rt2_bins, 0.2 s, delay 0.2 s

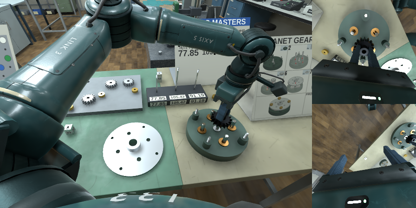R 382 -291 334, 0 0 -100, 0 100 0, 110. L 474 22 109, 0 -1 -100, -95 30 0, 23. Base. Head 30 43. Camera 101 42 445, 63 37 -69, 51 -86 0

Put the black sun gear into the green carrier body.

0 128 128 128 128 128 128 0 129 127 124 128 128 128 224 128 128 128 128 128
